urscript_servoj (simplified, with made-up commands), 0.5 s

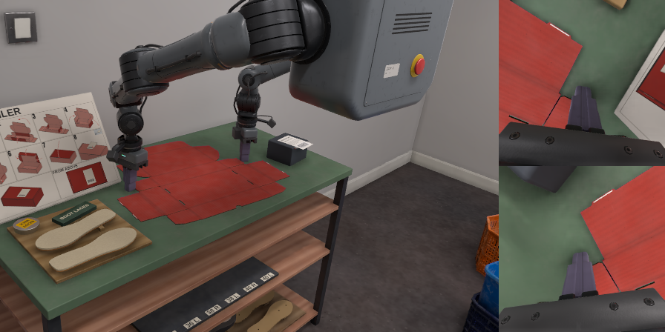R joints 69 22 -105 56 -61 -5 59, 547 -222 13, 0 -2 -100, -91 40 0, 0. L joints 65 16 -95 41 -64 -7 41, 575 214 13, 0 1 -100, 96 28 0, 0. Torso joints 460. Base. Camera -556 872 707, 63 -65 -42, -68 -73 9
right: servoj([1.1984, 0.3881, -1.8349, 0.9775, -1.0580, -0.0794, 1.0343])
right: rq_move(255)
left: servoj([1.1363, 0.2855, -1.6597, 0.7238, -1.1236, -0.1291, 0.7179])
left: rq_move(255)
set_torso([0.460])
set_base([0.000, 0.000, 0.0000])

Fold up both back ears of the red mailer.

right: servoj([1.2877, 0.4073, -1.8478, 1.1026, -1.1131, -0.0591, 1.0147])
left: servoj([1.2213, 0.3343, -1.6895, 0.9080, -1.1805, -0.1155, 0.7394])
set_base([0.000, 0.000, -0.0002])
